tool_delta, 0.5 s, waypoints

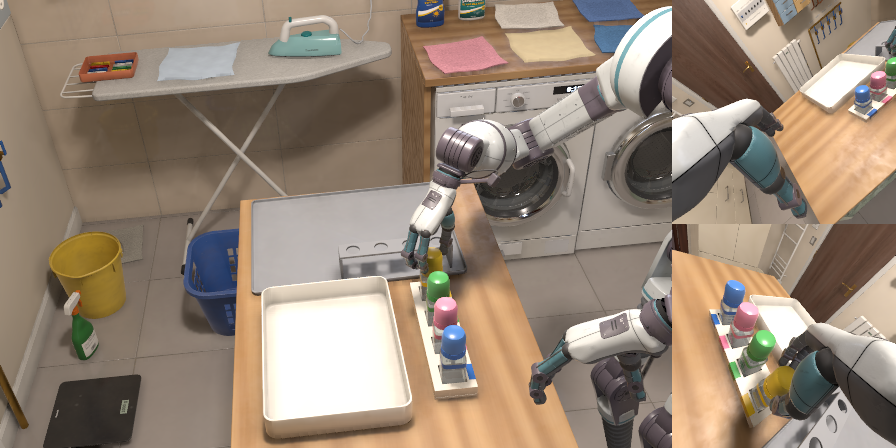R 149 1127 1354, 2 100 -1, -74 0 -67, 57, tips 21 19 153, 34 97 155, 9 97 155. L 324 916 771, 0 100 -1, 99 0 -13, 119, tips 21 14 152, 30 -130 154, 6 -130 154. Base. Camera 1268, -4 60 80, 100 6 0

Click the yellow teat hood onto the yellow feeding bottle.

R496495465500500500503t500499500i500501500m500501500 L500500500 B500500500
